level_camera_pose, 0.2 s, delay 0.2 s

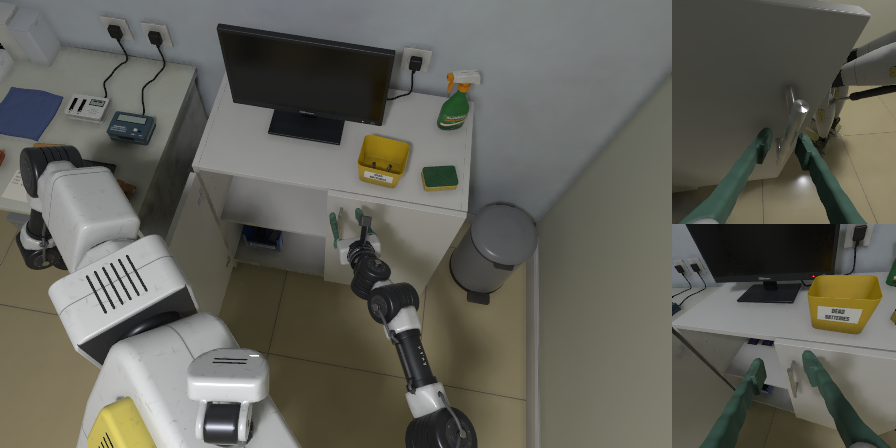R 67 1157 590, -18 49 85, 98 0 21, 52. L -474 1362 428, 71 64 -31, -40 0 -92, 34. Camera 1577, 3 90 44, 100 -3 0
R517789397482549585598500521052 L382840357571564469460500408034

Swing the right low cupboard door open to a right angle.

L380840357571564470460500408044
